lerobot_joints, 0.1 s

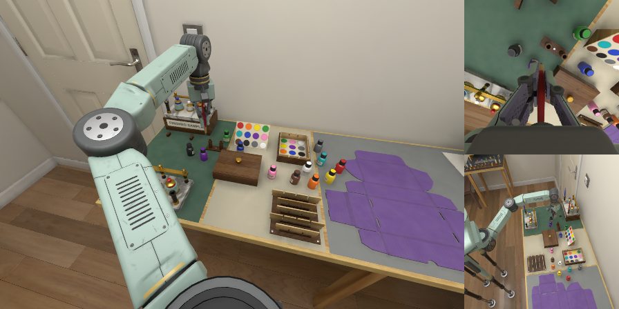R joints -36 106 85 64 77 101 139, 847 26 166, 0 0 -100, 18 -98 0, 8. Torso joints 571. Base. Camera 239 -10 547, 73 -8 -68, -11 -99 0
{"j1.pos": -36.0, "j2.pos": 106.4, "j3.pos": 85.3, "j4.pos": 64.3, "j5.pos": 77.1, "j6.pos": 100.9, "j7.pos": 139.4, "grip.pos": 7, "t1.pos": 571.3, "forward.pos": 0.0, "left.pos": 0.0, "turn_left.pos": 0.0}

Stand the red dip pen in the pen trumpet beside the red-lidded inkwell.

{"j1.pos": -46.1, "j2.pos": 108.1, "j3.pos": 82.4, "j4.pos": 78.0, "j5.pos": 73.5, "j6.pos": 100.8, "j7.pos": 134.9, "grip.pos": 5, "t1.pos": 571.9, "forward.pos": 0.1, "left.pos": -0.1, "turn_left.pos": 0.0}
